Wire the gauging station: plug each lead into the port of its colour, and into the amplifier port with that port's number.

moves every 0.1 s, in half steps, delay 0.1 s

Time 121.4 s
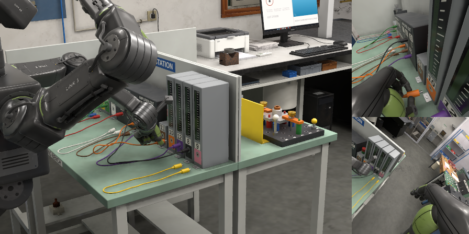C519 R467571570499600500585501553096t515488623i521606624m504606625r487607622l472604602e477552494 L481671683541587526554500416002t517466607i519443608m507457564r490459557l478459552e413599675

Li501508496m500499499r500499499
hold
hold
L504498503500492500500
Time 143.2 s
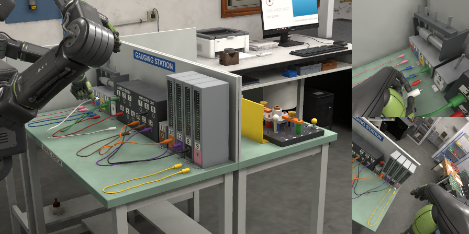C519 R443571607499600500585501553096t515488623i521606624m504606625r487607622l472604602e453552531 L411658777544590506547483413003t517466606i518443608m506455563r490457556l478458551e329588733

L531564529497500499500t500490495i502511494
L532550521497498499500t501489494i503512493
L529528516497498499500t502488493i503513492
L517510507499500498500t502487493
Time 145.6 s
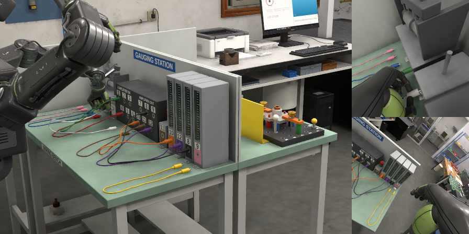C519 R443571607499600500585501553096t515488623i521606624m504606625r487607622l472604602e453552531 L423672786535594501557480420002t515466606i519443609m506455563r490457556l478458551e357595731

Lt503487493i502514491
L504496498
L509494495500502500500i498513491
L510494497
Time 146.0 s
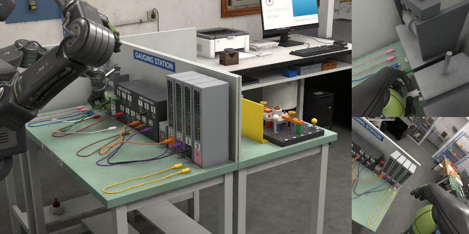C519 R443571608499600500585501553096t515488623i521606624m504606625r487607622l472604602e453552531 L423672787535594501557479420002t514465606i521443609m506455563r490457556l478458551e357596731

L511494499
L511494499
hold
L509496500
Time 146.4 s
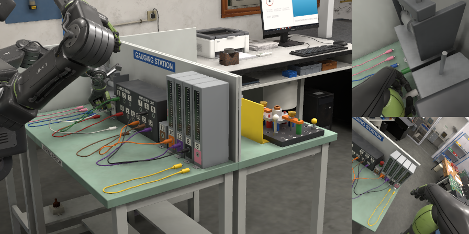C519 R443571607499600500585501553096t515488623i521606624m504606625r487607622l472604602e453552531 L424672786535594501557480420002t514465606i518442609m506455563r490457556l478458551e358596731

hold
hold
hold
L504496498t503493497i502508496
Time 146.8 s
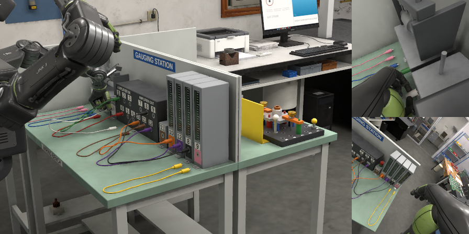C519 R443571607499600500585501553096t515488623i521606624m504606625r487607622l472604602e453552531 L424672786535594501557480420002t514465606i518442609m506455563r490457556l478458551e359596730

L499496498500500500500t500499500i500501500
L499498498t500502500i500498500
Lt499504500i499496500
L498498496503500494500t500504500
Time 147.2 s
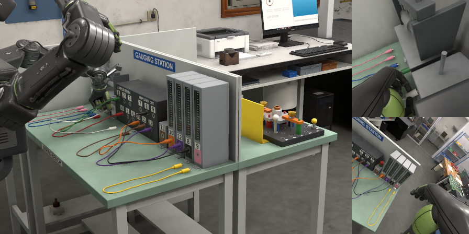C519 R443571608499600500585501553096t515488623i521606624m504606625r487607622l472604602e453552531 L424672786535594501557480420004t514467606i518441609m506455563r490457556l478458551e358596731

L495500496509500486500t500502500
L491500496513502482500t501500500i500498500m500500501r500501501l500500501
L491502496514502479500t502499500i500498499m500501505r500502504l501502503
L494502497512502480500t503499500i500499499m500500506r500501503l501502505e469494505
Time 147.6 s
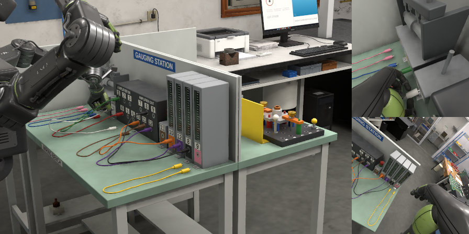C519 R443571607499600500585501553096t515488623i521606624m504606625r487607622l472604602e453552531 L423673786544590507555480419008t514469606i518438609m506455564r490458556l478458552e353595732

L498502496509502486500m500500506r500501506l500501503
L500498496505500493500m500501505
L498498496501500497500r500501504l500500502
hold
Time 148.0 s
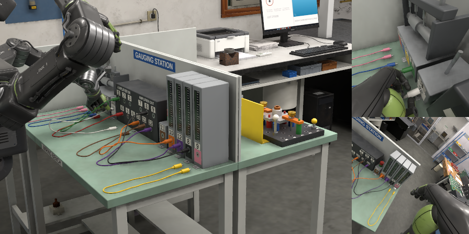C519 R443571608499600500585501553096t515488623i521606624m504606625r487607622l472604602e453552531 L423673786552585512552479417007t517469606i518437608m506456571r490459563l478460555e348595733

Lm500500502r500500502
Lt501495500i501505500m500500502r500500502l501501503
L502496499
L504494498t500498500i500505500
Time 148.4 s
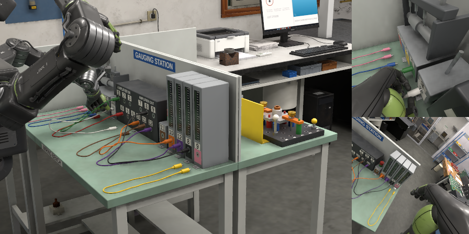C519 R443571608499600500585501553096t515488623i521606624m504606625r487607622l472604602e453552531 L423673786552585511552479417006t517468606i518438608m506457573r490459565l478461558e348595733

Lt501500499i500502499
L502496499t501495497i501507496m500500498r500500498l500499498
Lt502490494i502511493m500500497r500500497l501500497
Lt502488494i502511493m500500497r500500497l501500497
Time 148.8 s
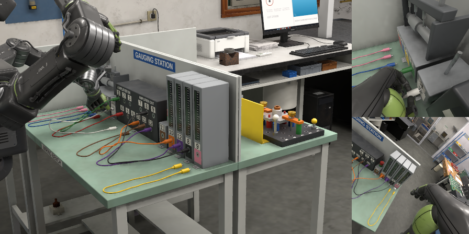C519 R443571608499600500585501553096t515488623i521606624m504606625r487607622l472604602e453552531 L423673786552585511552479417002t517466606i518442607m507457573r490459565l479461558e348595733

Lt502488494i503512494m500500497r500500497l501500497
Lm500500497r500500497
Lm500500497r500500497l500500498
Li494513490m500500497r500500497l500500498
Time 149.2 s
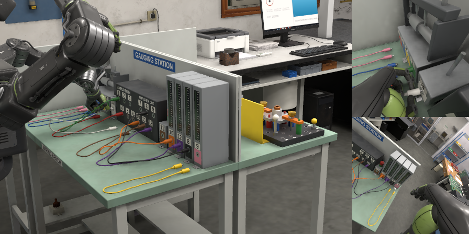C519 R443571608499600500585501553096t515488623i521606624m504606625r487607622l472604602e453552531 L423673787551585511553479418001t518465605i528442609m507456569r490460561l479461555e348595733

hold
Lt503488494i493513490m500500497r500499497l500499498
Lt504486493i493515489m500500497
L506494490t505483490i498519486m500499498
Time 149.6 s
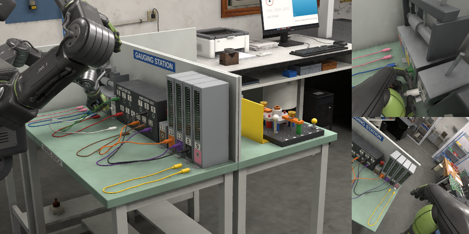C519 R443571608499600500585501553096t515488623i521606624m504606625r487607622l472604602e453552531 L424673787552585511553479418000t516464605i521441608m507456565r490459558l479460552e348595733

L505494493i503518487m500499498r499499499l500499499
L506494494t504482490i504519487m500499499
L509494495r500499499l500499499
L512494498495500496500
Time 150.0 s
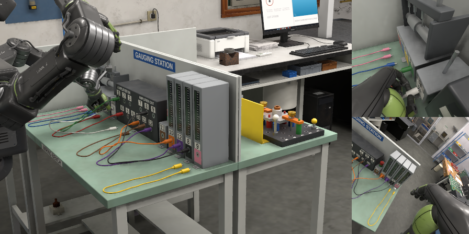C519 R443571608499600500585501553096t515488623i521606624m504606625r487607622l472604602e453552531 L424672786551585511553479418001t518464605i519441608m507455563r490458557l478459551e349594733

L513494500488500490500
L516492500485502490500
L517492502491502491500
L519492501504502500500
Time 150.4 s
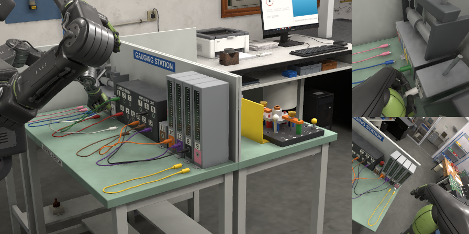C519 R442571608499600500585501553096t515488623i521606624m504606625r487607622l472604602e453552531 L425672786556583505552470420000t517464604i518441608m507455563r490458556l478459551e348595733

L522492502516502509500
L520492499523502513500
L519492497523502513500t504483492r499499500
L516492496519502510500e519508497
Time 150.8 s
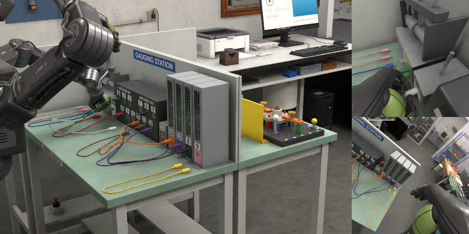C519 R442571608499600500585501553096t515488623i521606624m504606625r487607622l472604602e453552531 L426672787550586514554483417000t517463604i518441608m507455563r490458556l478459551e351595732

L516492496512502505500e511510499
L516494496499502498500e502506499
L516494496490502494500i505521486
L516494496488504490500
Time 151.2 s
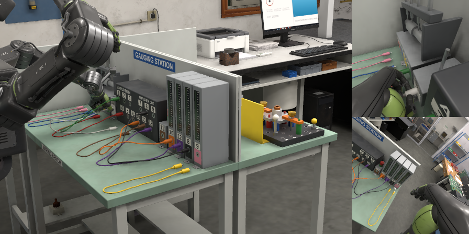C519 R442571608499600500585501553096t515488623i521606624m504606625r487607622l472604602e453552531 L425672787547586518554488417000t516463604i518441609m507455563r489457556l478459551e353596732

L516494496488504490500
hold
hold
L518494495499502498500
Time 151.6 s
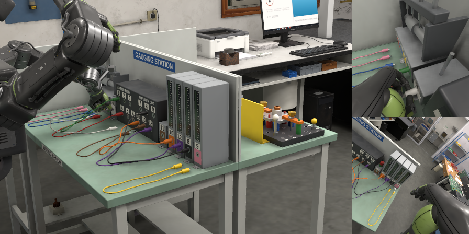C519 R442571608499600500585501553096t515488623i521606624m504606625r487607622l472604602e453552531 L426672787551585512553480418000t516463605i518441608m507455563r489457556l478459551e350597732

hold
hold
L519494497493502495500
L519494501488502490500t506484492i505521485
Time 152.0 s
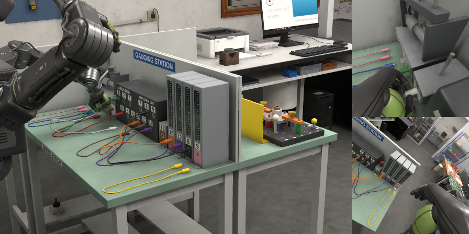C519 R442571607499600500585501553096t515488623i521606624m504606625r487607622l472604602e453552531 L426672787551585511553479418000t516463605i518441608m507455563r489457556l478459551e351597732

L520494503487504489500
L522494504491504491500
L522492504503502501500t504483490i504520487
L523492501516502509500
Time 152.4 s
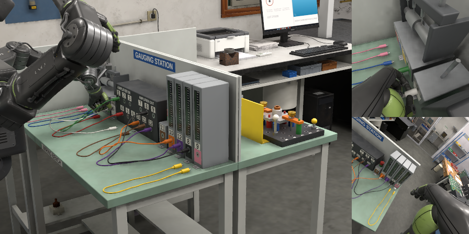C519 R442570607499600500585501553096t515488623i521606624m504606625r487607622l472604602e453552531 L426672787556583505552470420000t515463605i518441608m507455563r489457556l478459551e349598733

L523492501523502513500
L522492502523502513500
L522492502518502508500
L522492502512504505500
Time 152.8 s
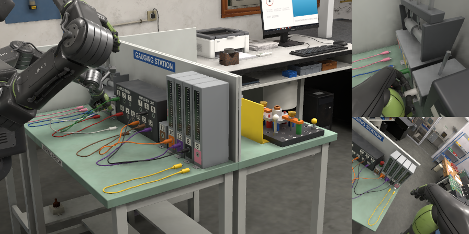C519 R442570607499600500585501553096t515488623i521606624m504606625r487607622l472604602e453552531 L426672788547586517554487417000t514463604i518441608m507455563r489457556l478459551e353597732

L522492502499504498500
L522492502492504493500
L520492503488502490500
L522492502488502490500
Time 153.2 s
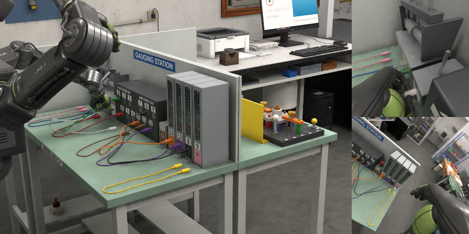C519 R442570607499600500585501553096t515488623i521606624m504606625r487607622l472604602e453552531 L426672788549586516554485417000t514463604i518441608m507455563r489457556l478459551e353597732

hold
L522492502498504496500
hold
hold
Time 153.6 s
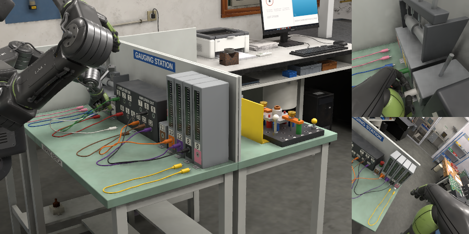C519 R442570607499600500585501553096t515488623i521606624m504606625r487607622l472604602e453552531 L426672788551585512554480418000t514463604i518441608m507455563r489457556l478459551e351597732

L511494499500502500500t503491496i502511495
L502496499500500500500t500500501i500501500
L502496499t500502501i500498500
L501496497t500503500i500497499
L487484489501502502500
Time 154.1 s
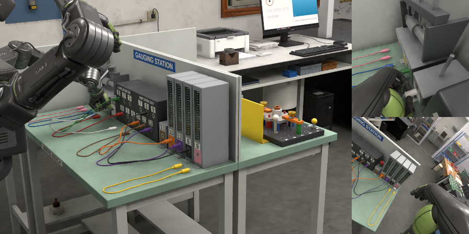C519 R443571607499600500585501553096t515488623i521606624m504606625r487607622l472604602e453552531 L426672788551585513554480418003t513465605i518439609m507455563r489457556l478459551e351597733

L473464478t500501499
L466434475505502502500i500501500
L470416473509502504500t501500500i499500500m500501503r500501502l500501501
L474426460510502506500t502501501m500500506r500502504l501502505
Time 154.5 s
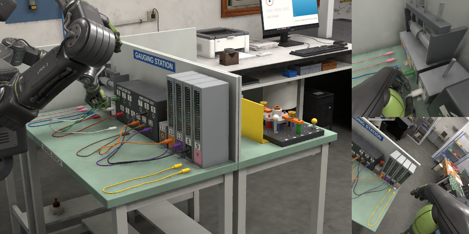C519 R443571608499600500585501553096t515488623i521606624m504606625r487607622l472604602e453552531 L422665784550585514553482417005t514466604i518438608m507455563r489457556l478459551e343593733

L473450446510504506500t503502502m500500506r500501503l500501504e461476498
L473484442509504504500m500500506r500501506
L475510450506502503500m500501505l501501504
L486514469t501501500r500501505l501501504
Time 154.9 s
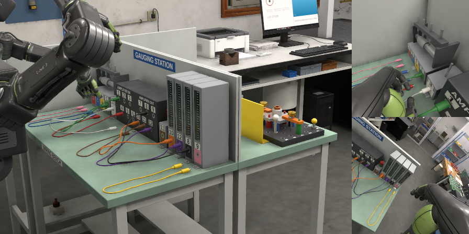C519 R443571607499600500585501553096t515488623i521606624m504606625r487607622l472604602e453552531 L416653776548586519552490415006t516468606i518437608m507456569r490459560l478460555e334588733

L494504489r500500502l501501504
Lm500500501r500500502
L499498498
B500499500
